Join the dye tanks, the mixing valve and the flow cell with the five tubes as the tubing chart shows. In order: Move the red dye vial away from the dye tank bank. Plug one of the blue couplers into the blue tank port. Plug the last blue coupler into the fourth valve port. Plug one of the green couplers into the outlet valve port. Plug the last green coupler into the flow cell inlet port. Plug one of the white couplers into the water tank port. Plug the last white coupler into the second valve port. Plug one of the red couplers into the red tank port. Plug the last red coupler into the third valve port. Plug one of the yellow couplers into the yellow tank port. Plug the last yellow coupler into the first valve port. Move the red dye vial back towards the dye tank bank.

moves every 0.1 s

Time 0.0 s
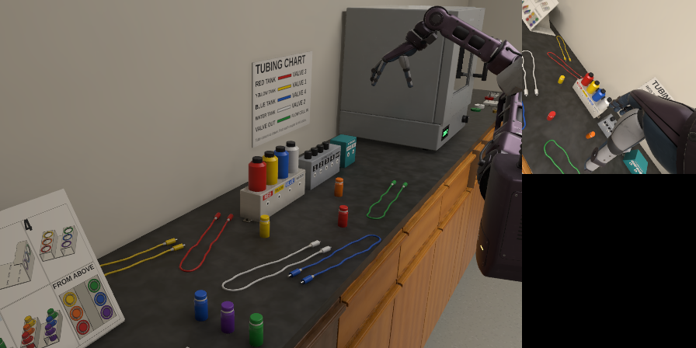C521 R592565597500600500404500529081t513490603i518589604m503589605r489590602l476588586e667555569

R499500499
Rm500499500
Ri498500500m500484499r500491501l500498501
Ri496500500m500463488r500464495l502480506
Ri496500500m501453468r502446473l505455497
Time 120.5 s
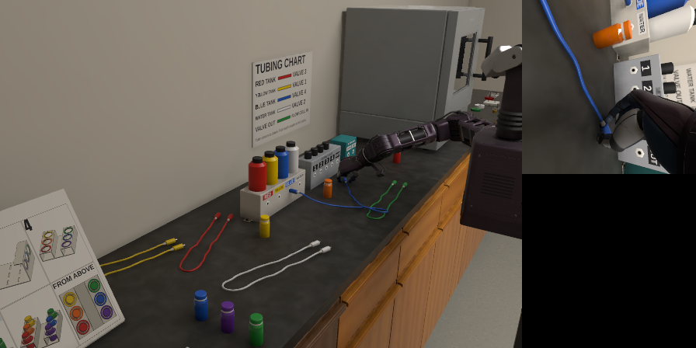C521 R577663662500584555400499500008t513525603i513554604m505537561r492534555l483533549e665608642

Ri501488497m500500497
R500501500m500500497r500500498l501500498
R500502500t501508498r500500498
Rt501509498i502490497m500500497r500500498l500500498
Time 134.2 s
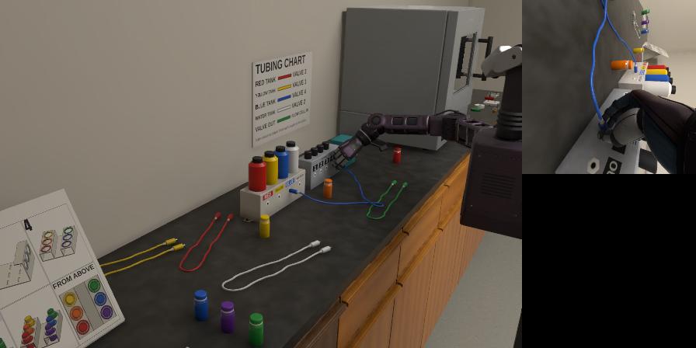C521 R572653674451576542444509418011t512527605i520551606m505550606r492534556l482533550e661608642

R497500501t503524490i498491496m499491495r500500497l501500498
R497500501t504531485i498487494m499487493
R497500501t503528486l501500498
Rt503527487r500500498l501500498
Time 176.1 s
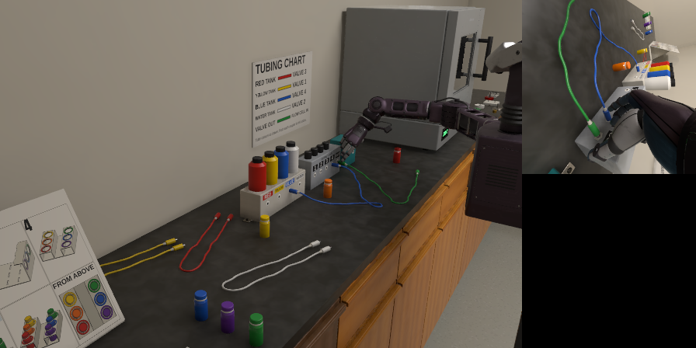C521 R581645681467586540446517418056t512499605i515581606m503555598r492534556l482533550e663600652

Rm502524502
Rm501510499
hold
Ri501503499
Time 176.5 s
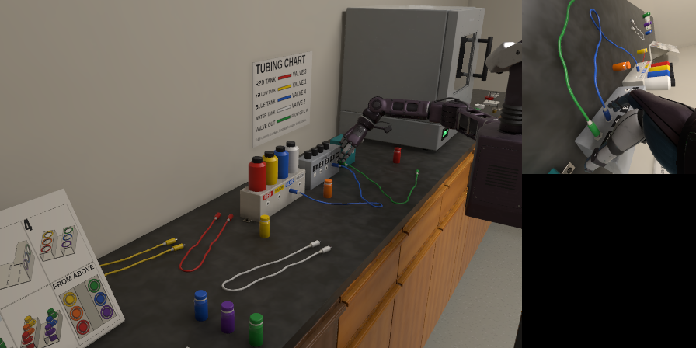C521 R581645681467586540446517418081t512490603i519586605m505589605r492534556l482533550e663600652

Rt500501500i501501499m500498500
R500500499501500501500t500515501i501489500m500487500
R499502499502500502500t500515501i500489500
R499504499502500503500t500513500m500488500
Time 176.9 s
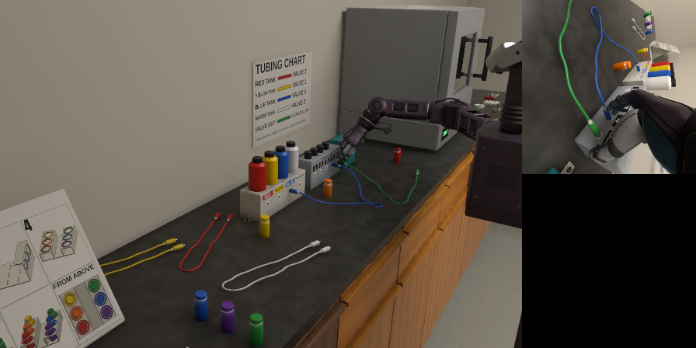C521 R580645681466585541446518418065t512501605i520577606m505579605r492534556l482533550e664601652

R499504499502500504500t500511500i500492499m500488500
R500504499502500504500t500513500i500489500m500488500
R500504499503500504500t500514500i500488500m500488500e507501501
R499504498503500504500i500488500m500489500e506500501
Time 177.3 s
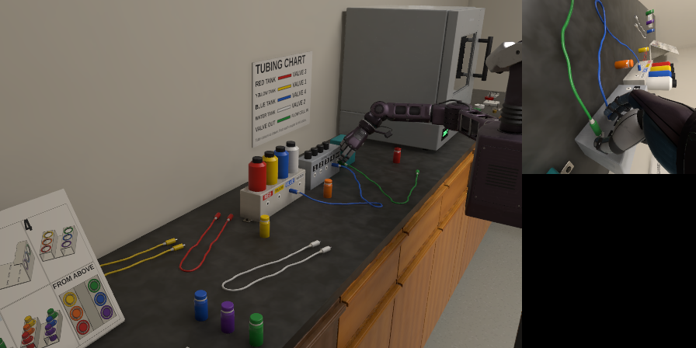C521 R580647682461581544445517419034t512517605i520564605m505564605r492534556l482533550e666602653

R499504499502500504500t501504500i500498500m500498500
R499504499502500503500t502516496i499492499m500492498r500500498l500500498
R499504499502499503500t501505499i500496499m500497499r500500499l500500499
R499505499503499504500t501517494i499488497m500489497r500500498l501500498
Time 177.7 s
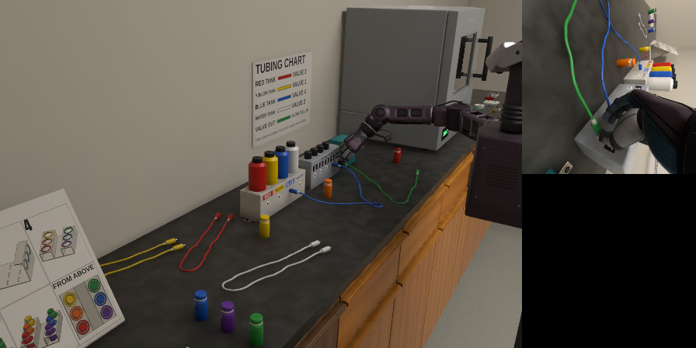C521 R579649682458579545444517419017t514528603i519557605m505557604r492534554l482533549e667603653

R499507500503500504500t500501500i500498500m500499500r500500501l501500501
R498509500t499492502i500503501m500502501
R497509500501500501500m500505502
R497508500i501503501
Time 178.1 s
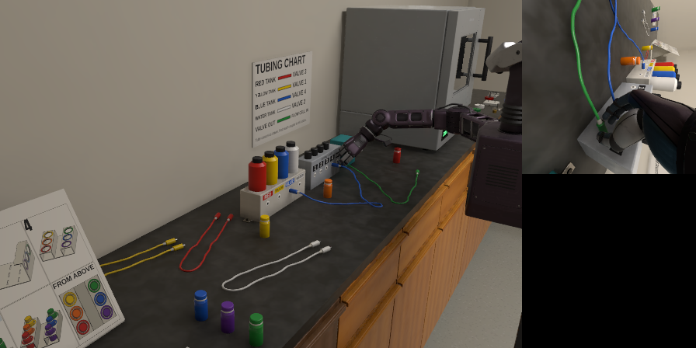C521 R578653682455576547444517419022t513523604i519557605m505557605r492534555l483533550e668605653

hold
hold
hold
Rt500505500i500495500m500496501
hold
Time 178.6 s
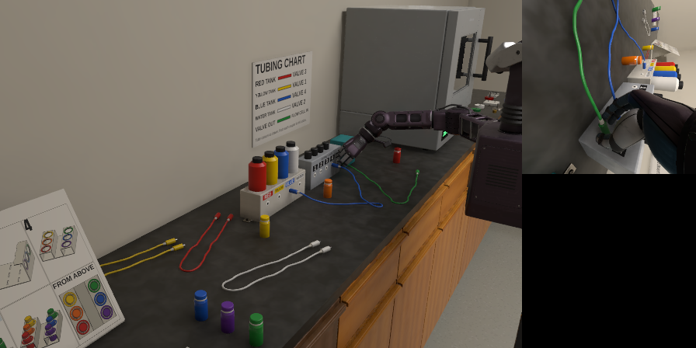C521 R578653683455576547444517419020t513523604i520555606m505556605r492534555l483533550e667606653

Rt500505500i500494500m500495500
Rt500504500i500494500m500494500
Rt500504500i500494500m500494500
Rt500504500i500494500m500495500
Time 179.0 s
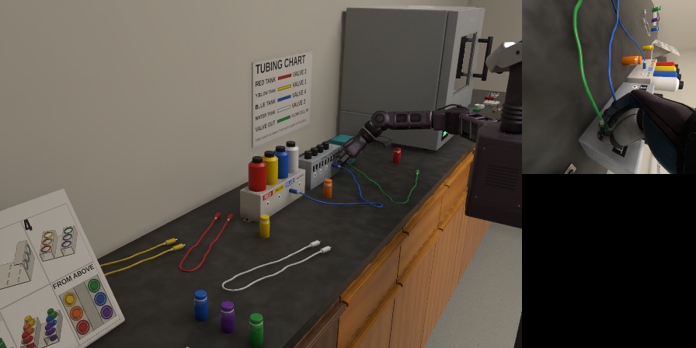C521 R578653683455576547444517419010t513527605i521550606m505550606r492534555l483533550e667606653

Rt500501499i499498499m500499499
Rt501513496i498493497m500494497r500500499l500500499
Rt503523490i497489495m500490494r500500497l500500498
R501497500t504529487i497485494m499487493
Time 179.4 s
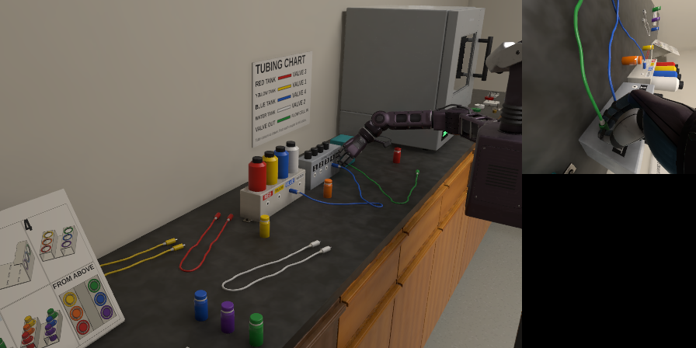C521 R578653683455576547444517419008t512528604i520548605m505549605r492534554l482533549e667606653

R501495500m499487493l501500498
Ri497485493r500500498l501500498
Rm500486493r500500498
Rr500500498l500500498
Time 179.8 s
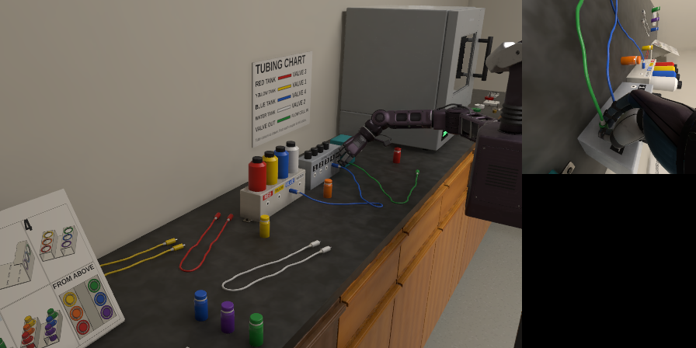C521 R578652683455576547444517419007t512529604i520548605m507548605r492534552l483533547e667605653

hold
Rt504528486i497486494r500500498l500500498
hold
R499500500
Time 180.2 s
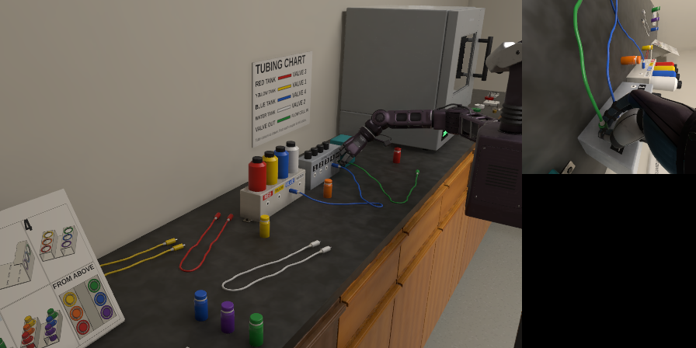C521 R578652683455576547444517419007t512529604i519548605m508548605r492533549l483533545e667605653

R496501502t504523490i498489495m496488494r500501498l500501499
R494501503t503520492i499490496m496489495
R493501504t503523490i499488495m497488494
R492502506t503525488i498486494m498487493r499501499l500501499
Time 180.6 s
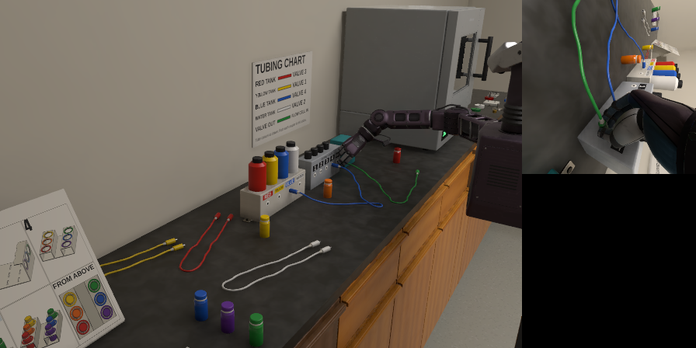C521 R577653684455576547444517419007t514529604i521549605m506549605r492534548l482534544e665606653

R492502506t503527487i497485494m499486493
R493502506t502526487
R495502506r500501499
Rt500525488m498485492
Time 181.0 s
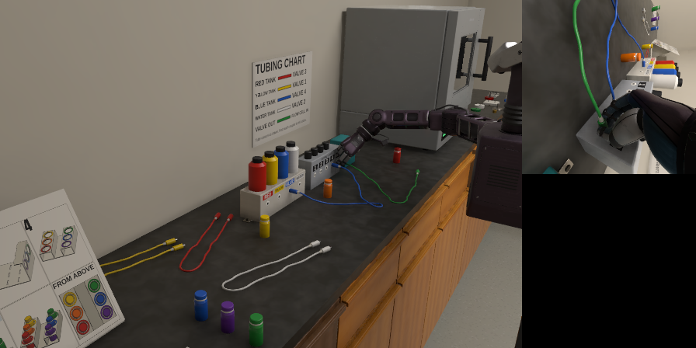C521 R576652684455576547444517419007t516531603i522549606m507549605r491535547l482535543e664606652

R496504503
R496504502
R495503502
R496502502
R496501503
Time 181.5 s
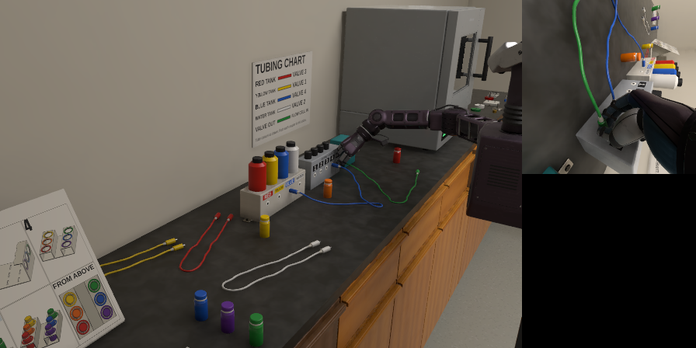C521 R576652684455576547444517419007t516530603i523549606m508549605r492536547l482535543e663606652

R496502503
hold
R496503503
hold
R498502501
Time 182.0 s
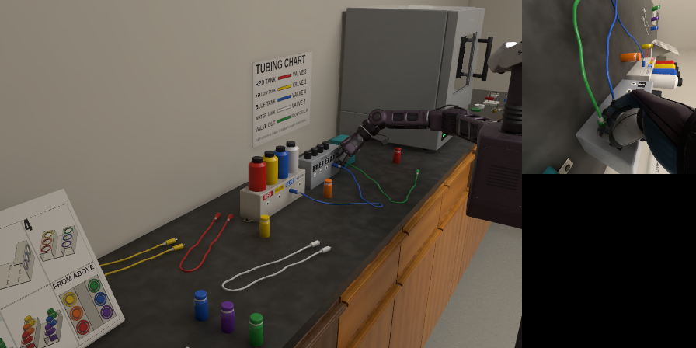C521 R576652685455576547444517419007t516530603i523549606m508549605r492536547l482535543e663606652

R501501499
R503500497
R504499496
R504499496500500500500
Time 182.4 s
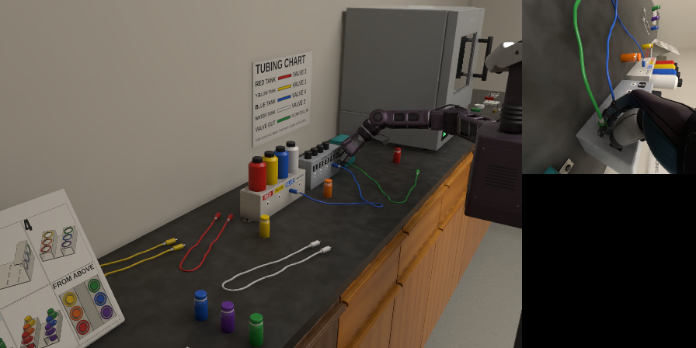C521 R577652684455575548444517419006t514530604i522549606m508549605r492536547l482535543e666606653

R504499496
R504499496
hold
hold
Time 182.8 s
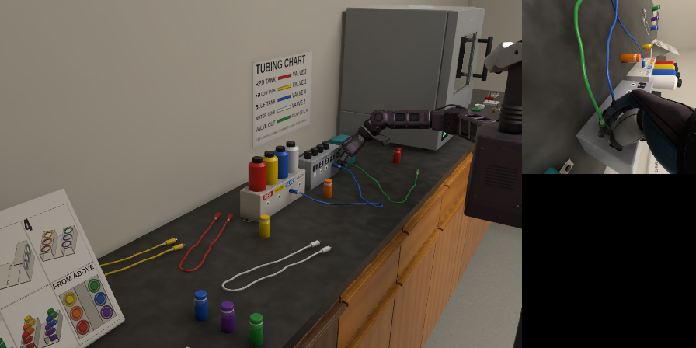C521 R577652684455575548444517419006t513530604i522548605m508549605r492536547l482535543e667606653

R502499497t502517494i497491497m497489495
Rt501504499i499498499m499497499
Rt500499500i500502500m500502500
Rt500497500i501504500m501504500
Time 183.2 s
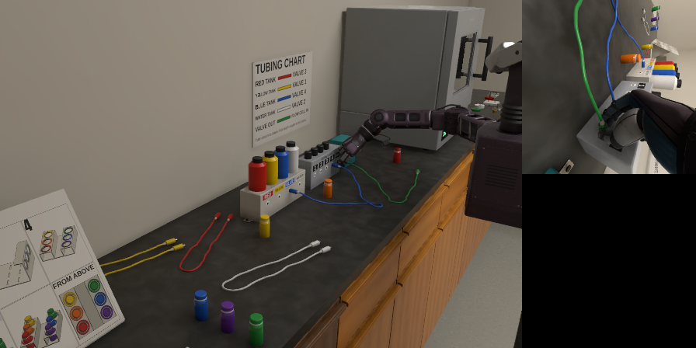C521 R577652684455575548444517419009t512528604i522549606m507550605r492536547l482535543e667606653

Rt501494500i500508500m501507500r500500501l500500501
R500498499t501488500i500512499m500512499r500500503l500500502
R502491497t500492500i498509500m498509500r500499503l500499503
R504482495i498504500m498505500r500498505l500498505
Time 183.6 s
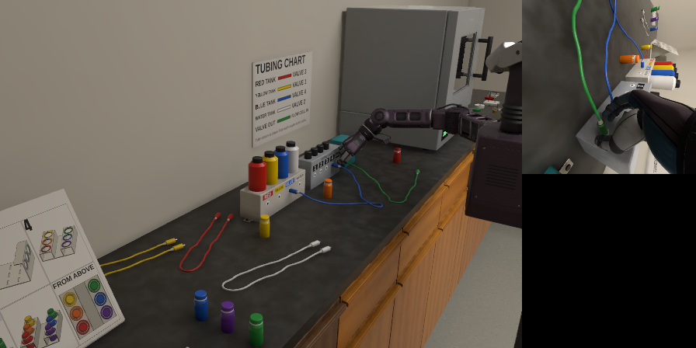C521 R578650683455576547444517419030t513518604i521561605m507561605r492535550l482534545e667605653

R507477494m498500500r500500504l500499503e511488501
R507478494m499499500r500500503l500500503e510488501
R504486496r500500503
Rr500500502
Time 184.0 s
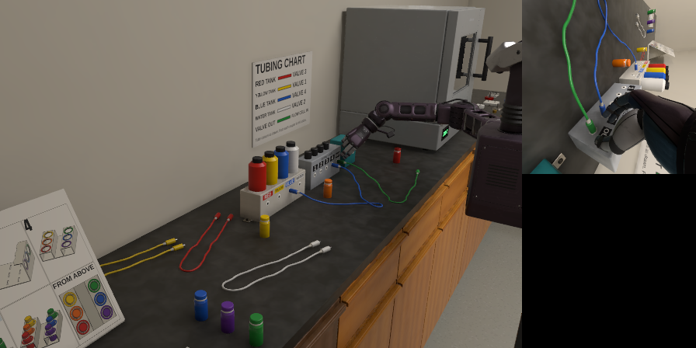C521 R580644682455575548444517419030t513518604i520560606m506561605r492534554l482533549e670601653

Rl501500501
Rr500500501
R500499498
Rt500499500i500502500
Rt500493501i499509501m499493497
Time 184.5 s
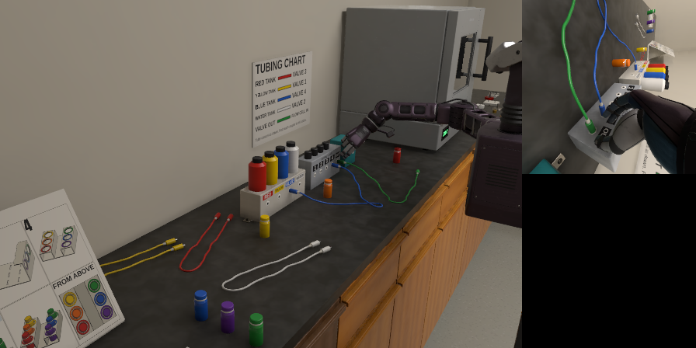C521 R580644682455576547444517419031t512518604i520561606m506560605r492534555l482533550e670601653

Rt500483502i496519501m498482483
Rt500476500i496523499m499477466
Rt500478498i495519497m501484465
Ri496511497m501494478
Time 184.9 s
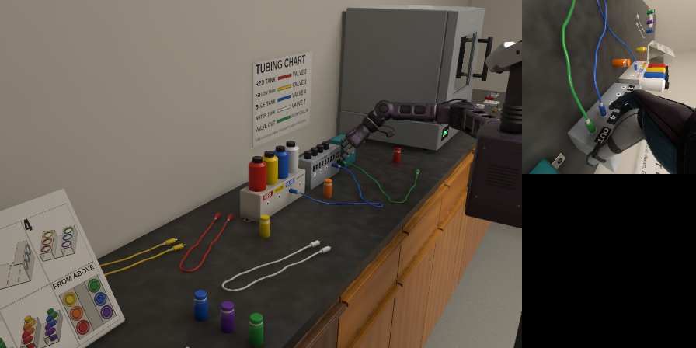C521 R580643682455576547444517419056t512493604i515586605m505537570r492534555l482533550e670601653

Rm500500490
Rm500500495
hold
Rt500502501i499498501
R502499497500502500500t500517502i499483502
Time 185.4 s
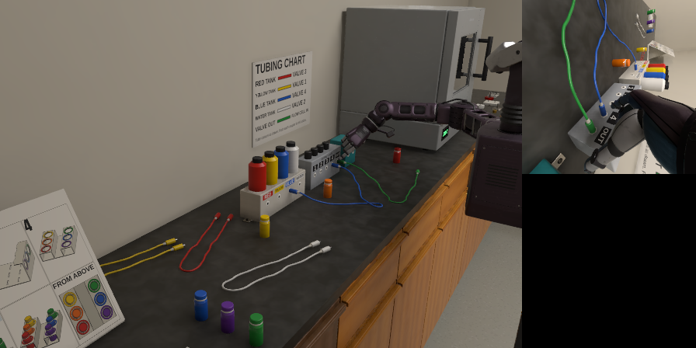C521 R580644682455576547444517419061t512490603i513589604m505537563r492534555l482533550e670601653

R505499495499505500500t500516501i499487501
R509498492499508500500t500511500i500488500
R512498490498511501500i501491500
R512498490498511501500t501505499i501488500
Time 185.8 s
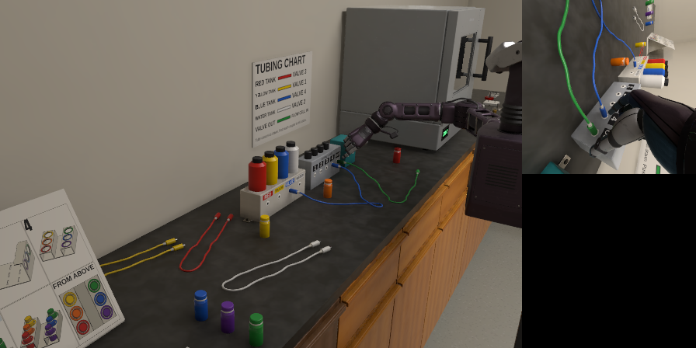C521 R583643680459576550436516425037t512505606i512573605m505537562r492534555l482533550e675600653

R509498492498509500500t500501498i500488500
R505498494499505500500t500508500i500489500
R502499496t500509500i500495500
Rt500510500i500496500
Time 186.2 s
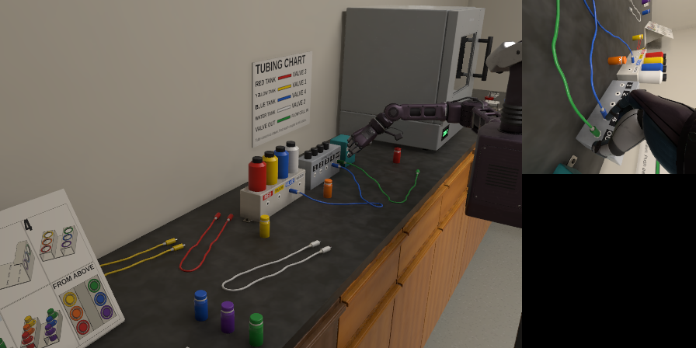C521 R586643678463577552430514430024t513512605i513559606m505536562r492534555l482533550e679600653

Rt500509500
Rt500505499i500491498m500500499
Rt500504500i500499500m501500500
Rt501510498i501491498m500500499r500500499 B500500498
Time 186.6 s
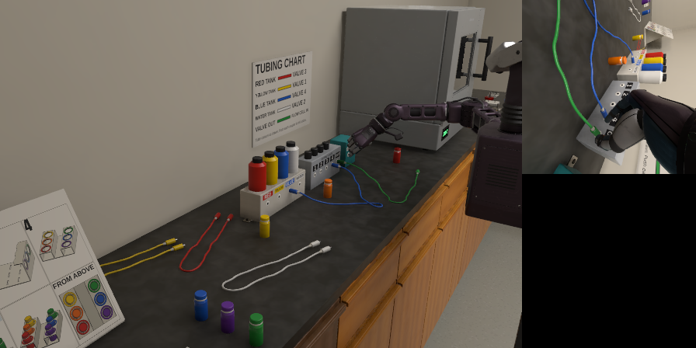C521 R586643678463577552430514430013t513520604i513554605m505536562r492534555l482533550e679600653

Rt500501500i500504501m500500501r500499500 B500497488
B501493471
Rr500500501 B501489453
Rl500499501 B501487441
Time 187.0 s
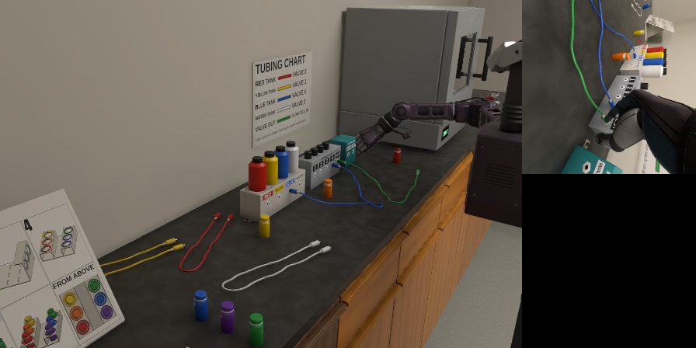C521 R598643685468577555425514436013t513522604i513557605m505536563r492533555l482533550e689600653

B501486438
B501487442
B500490455
B500494473
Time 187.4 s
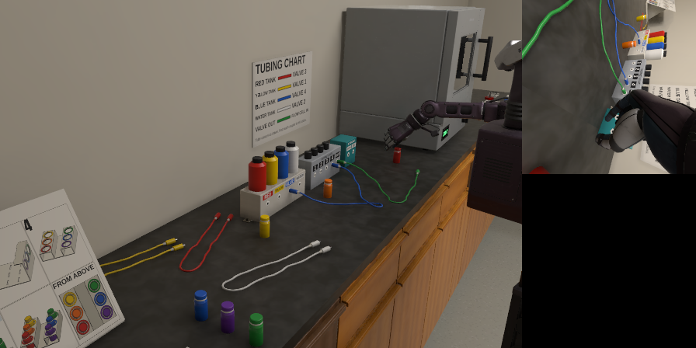C521 R627643699477577559415514448014t513521604i513558606m505536563r492534556l482532550e711600652

hold
hold
hold
hold
